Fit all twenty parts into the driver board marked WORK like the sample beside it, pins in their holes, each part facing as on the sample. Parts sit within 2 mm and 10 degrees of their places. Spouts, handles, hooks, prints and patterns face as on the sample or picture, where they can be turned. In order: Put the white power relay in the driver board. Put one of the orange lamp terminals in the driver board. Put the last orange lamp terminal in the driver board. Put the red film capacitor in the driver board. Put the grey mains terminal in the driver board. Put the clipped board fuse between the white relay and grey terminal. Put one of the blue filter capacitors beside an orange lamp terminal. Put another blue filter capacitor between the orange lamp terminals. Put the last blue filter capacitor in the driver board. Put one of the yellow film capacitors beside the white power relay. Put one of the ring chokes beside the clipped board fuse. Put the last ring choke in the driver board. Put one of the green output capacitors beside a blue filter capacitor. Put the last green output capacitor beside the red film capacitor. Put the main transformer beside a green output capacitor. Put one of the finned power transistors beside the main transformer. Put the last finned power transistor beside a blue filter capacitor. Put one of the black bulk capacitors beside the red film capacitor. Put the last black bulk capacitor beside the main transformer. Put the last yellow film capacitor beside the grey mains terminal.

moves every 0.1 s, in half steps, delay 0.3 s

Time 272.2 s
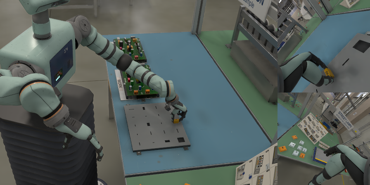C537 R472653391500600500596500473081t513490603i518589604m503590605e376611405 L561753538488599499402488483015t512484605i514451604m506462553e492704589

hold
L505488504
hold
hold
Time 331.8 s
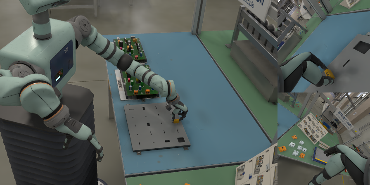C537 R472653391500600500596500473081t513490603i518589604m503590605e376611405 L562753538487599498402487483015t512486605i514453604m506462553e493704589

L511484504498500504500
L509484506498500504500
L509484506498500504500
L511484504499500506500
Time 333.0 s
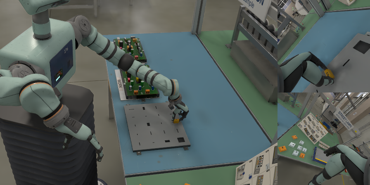C537 R472653391500600500596500473081t513490603i518589604m503590605e376611405 L562753538479598497404479483016t512486605i514453604m506462553e494703587

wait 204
L511484504
hold
hold
hold
hold
hold
hold
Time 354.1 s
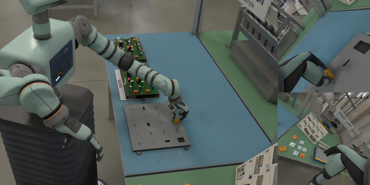C537 R472653391500600500596500473081t513490603i518589604m503590605e376611405 L562753538479598497404479483016t512486605i514454603m506462553e494703587

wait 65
L511484504500500503500
hold
hold
hold
hold
hold
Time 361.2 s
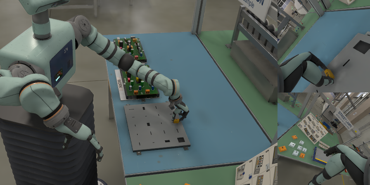C537 R472653391500600500596500473081t513490603i518589604m503590605e376611405 L562753538478598497404478483016t512486605i514454603m506462553e495703587

hold
hold
hold
hold
hold
hold
hold
hold
hold
hold
hold
hold
hold
hold
L511482504498500501500
hold
L511484504
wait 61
L511484504498500501500
hold
hold
hold
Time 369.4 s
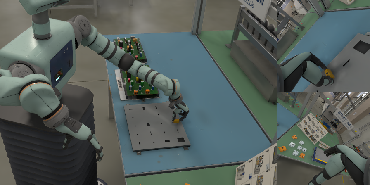C537 R472653391500600500596500473081t513490603i518589604m503590605e376611405 L562753538478597497404477483016t512486605i514454603m506462553e495702587

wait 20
L511484504500500503500
hold
hold
hold
hold
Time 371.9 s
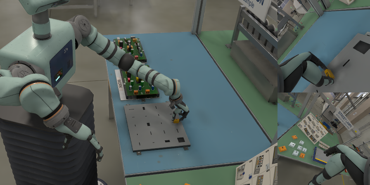C537 R472653391500600500596500473081t513490603i518589604m503590605e376611405 L562753538477597497404476483016t512486605i514454603m506462553e495702587

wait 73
L512484506500500503500
hold
L511482504
hold
hold
hold
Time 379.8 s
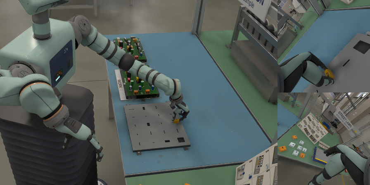C537 R472653391500600500596500473081t513490603i518589604m503590605e376611405 L562753538476597497404475483016t512486605i514454603m506462553e495702586

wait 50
L511484504498500501500
hold
hold
hold
hold
hold
hold
hold
hold
hold
hold
hold
hold
hold
hold
hold
hold
hold
hold
L512482506
hold
hold
hold
hold
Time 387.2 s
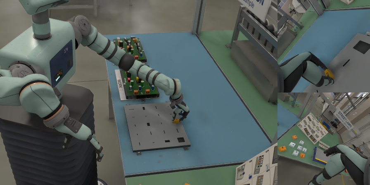C537 R472653391500600500596500473081t513490603i518589604m503590605e376611405 L562753538475597496405475484016t512487605i514454603m506462553e495702586

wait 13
L514482505500500503500
hold
hold
hold
hold
hold
hold
L514480505
hold
hold
hold
L515480506
hold
hold
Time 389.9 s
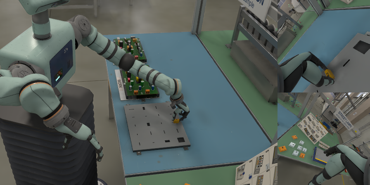C537 R472653391500600500596500473081t513490603i518589604m503590605e376611405 L563753538475597497405474484016t512487605i514454603m506462553e496702586

hold
hold
hold
hold
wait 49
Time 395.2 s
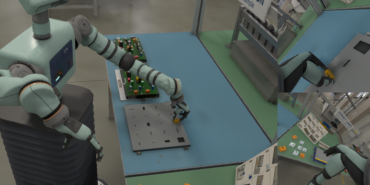C537 R471653391500600500596500473081t513490603i518589604m503590605e376611405 L563753538475597497405474484017t512488605i514455603m506462553e496702586

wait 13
L514482505
hold
hold
hold
L515482506498498501500
hold
hold
Lt505467482i504519487
Lt507472485
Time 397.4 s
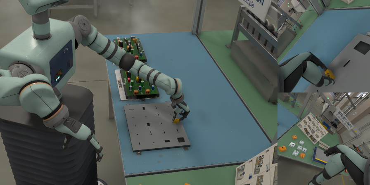C537 R471653391500600500596500473081t513490603i518589604m503590605e376611405 L563752538474597496405474483013t512486605i515457602m506462553e496701586

L496494501t503514508i496480510m500501509
Lt503512509i496483511
Lt504510507
L500496503t505509505i498491506
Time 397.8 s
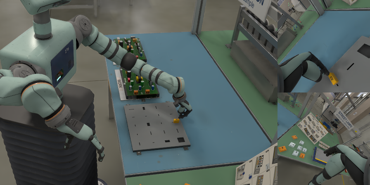C537 R472653391500600500596500473081t513490603i518589604m503590605e376611405 L565751539474596496405473483000t509454596i517472595m506462553e497700585

Lt506507504i499494504
Lt506506502i499495502
Lt505504501i500497501m500500498
Li500497501m500500497
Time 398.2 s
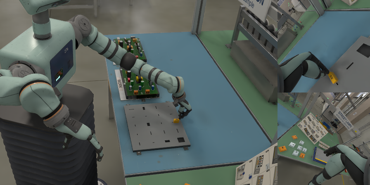C537 R472653391500600500596500473081t513490603i518589604m503590605e376611405 L565751539474596496405473483000t507458601i515464603m506463562e497700586

hold
Li500496502m500500497
hold
Lt504504502i501496502
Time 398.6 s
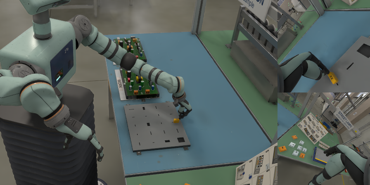C537 R472653391500600500596500473081t513490603i518589604m503590605e376611405 L565751539474596496405473483000t507458601i516465602m506463560e497700586

hold
hold
Lt503503501
hold
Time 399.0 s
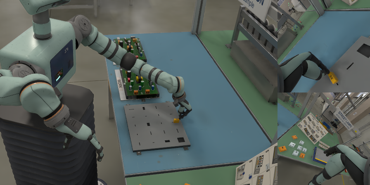C537 R472653391500600500596500473081t513490603i518589604m503590605e376611405 L565751539474596496405473483000t508458601i516464603m506463558e497700586

hold
Li501496501
Lt502503501
Li501496502
Lt502504501
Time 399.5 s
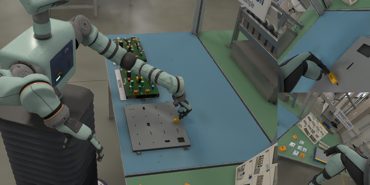C537 R472653391500600500596500473081t513490603i518589604m503590605e376611405 L565751539474596496405473483000t508459601i517464603m506463557e497700586

hold
hold
hold
Li501498501
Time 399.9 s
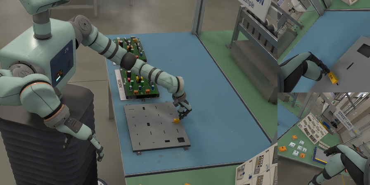C537 R472653391500600500596500473081t513490603i518589604m503590605e376611405 L565751539474596496405473483000t508459601i517463604m506463557e497700586

hold
hold
Lt501502501
hold
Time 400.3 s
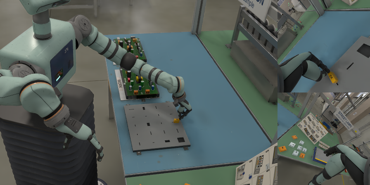C537 R472653391500600500596500473081t513490603i518589604m503590605e376611405 L565751539474596496405473483000t508460601i518463604m506463557e497700586

hold
hold
hold
hold
hold
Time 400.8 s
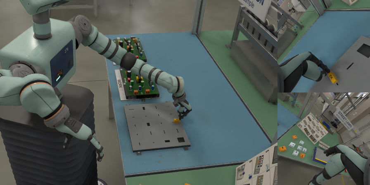C537 R472653391500600500596500473081t513490603i518589604m503590605e376611405 L565751539474596496405473483000t508461601i518463604m506463557e497700586

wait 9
Lt502501501
hold
hold
Li500499500
hold
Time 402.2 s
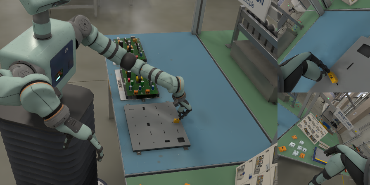C537 R472653391500600500596500473081t513490603i518589604m503590605e376611405 L565751539474596496405473483000t508461601i518463604m506463557e497700586

hold
Li500498501
hold
hold
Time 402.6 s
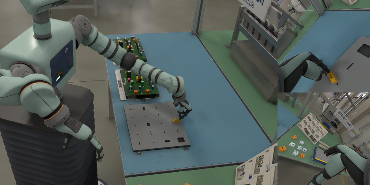C537 R472653391500600500596500473081t513490603i518589604m503590605e376611405 L565751539474596496405473483000t509460601i518463604m506463557e497700586

hold
hold
Lt501501501
hold
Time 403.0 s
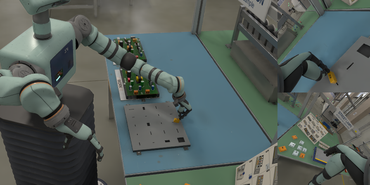C537 R472653391500600500596500473081t513490603i518589604m503590605e376611405 L565750539474596496405473483000t509460601i518462604m506463557e497700586

hold
hold
L496486501499508498500t503495498i501506497
L493478500499520496500t503498499i500504498m500500501
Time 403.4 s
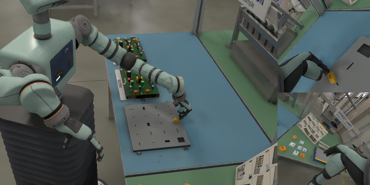C537 R472653391500600500596500473081t513490603i518589604m503590605e376611405 L565751539474596496405473483000t508460601i518462604m506463557e497700586

L490482500500544493500t503508502i498494502m500500503
L487490500497568490500t502519503i496481503m500500504
L486494498493580488500t502520503i496478503m500500504
L486496498490584487500
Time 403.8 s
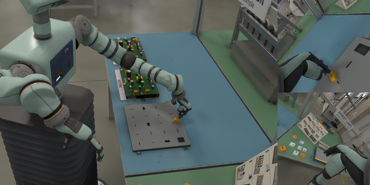C537 R472653391500600500596500473081t513490603i518589604m503590605e376611405 L564748539476597499403476494000t510458601i519465603m506463558e497700588

L487498500490584490500i498491500
L487496500488582491500i498497499
L487496500485582494500t501501500i498499499
L488498501485582496500t501500501
